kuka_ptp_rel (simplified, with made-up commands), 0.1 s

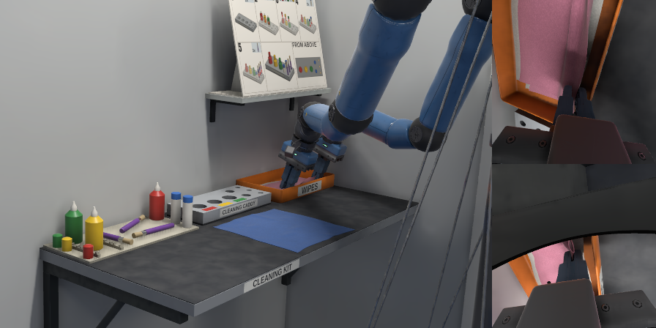R joints 15 16 84 6 -82 73, 589 -332 38, 32 1 -95, -95 -3 -32, 2. L joints -41 36 51 -13 -73 -44, 574 -153 38, 33 1 -94, -94 -4 -33, 9. Torso joints 687. Base. Camera -567 1476 517, 61 -77 -21, -78 -63 5

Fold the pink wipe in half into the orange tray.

R: GRIP(17.5)
L: PTP_REL {A1 0.00, A2 -0.03, A3 0.07, A4 0.00, A5 -0.03, A6 -0.01}
L: GRIP(13.2)
